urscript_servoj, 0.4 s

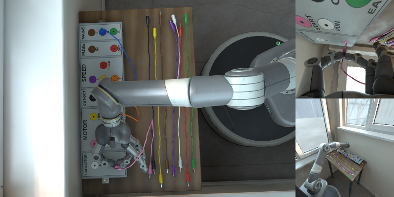R joints -1 40 -27 78 42 95 127, 756 24 81, 30 72 -62, -93 35 -4, 3, tips 0 -16 161, 30 94 176, 0 10 160, -30 94 177. Torso joints 507. Base. Camera 614 12 1373, -4 -11 -99, -90 43 -1
servoj([-0.0208, 0.6923, -0.4680, 1.3677, 0.7379, 1.6515, 2.2082])
rq_move(250)
set_thumb([0.000, -0.016, 0.161])
set_index([0.030, 0.094, 0.176])
set_middle([0.000, 0.010, 0.160])
set_ring([-0.030, 0.094, 0.177])
set_torso([0.507])
set_base([0.000, 0.000, 0.0000])

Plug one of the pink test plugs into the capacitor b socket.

servoj([-0.0294, 0.6573, -0.4646, 1.4419, 0.8013, 1.5664, 2.1287])
rq_move(255)
set_thumb([0.000, -0.005, 0.154])
set_middle([0.000, -0.003, 0.153])
